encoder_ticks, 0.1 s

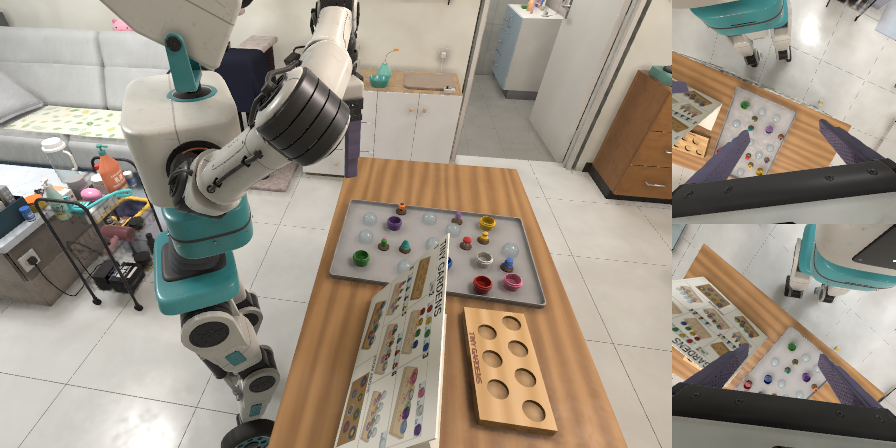R joints 148 45 -109 113 -45 97 -116, 322 -188 404, 0 0 -100, 0 100 0, 128. L joints 143 16 -114 73 140 -101 51, 431 89 468, 0 0 -100, 0 100 0, 128. Torso joints 393. Base. Camera 71 -832 781, 28 72 -63, 93 -36 0
3731,2561,806,3333,1538,3156,726,128,3679,2227,752,2879,3640,903,2628,128,393,0,0,2048

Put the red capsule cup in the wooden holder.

3731,2562,806,3333,1538,3156,726,128,3679,2226,752,2878,3640,903,2628,128,393,0,0,2063
